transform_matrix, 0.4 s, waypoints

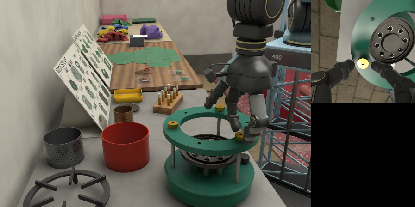R 719 96 209, 1 -1 -100, -54 -84 0, 35, tips 0 -31 176, 30 124 157, 0 28 178, -30 124 157. Base. Camera 1301 381 540, -66 -64 -39, -68 73 -3
matrix: 0.842 -0.539 0.009 0.719 -0.539 -0.842 -0.007 0.096 0.011 0.001 -1.000 0.209; gripper: 0.035; thumb: 0.000 -0.031 0.176; index: 0.030 0.124 0.157; middle: 0.000 0.028 0.178; ring: -0.030 0.124 0.157
base: 0.000 0.000 0.000

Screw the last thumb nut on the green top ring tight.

matrix: 0.981 0.191 0.016 0.719 0.191 -0.982 0.006 0.095 0.017 -0.003 -1.000 0.209
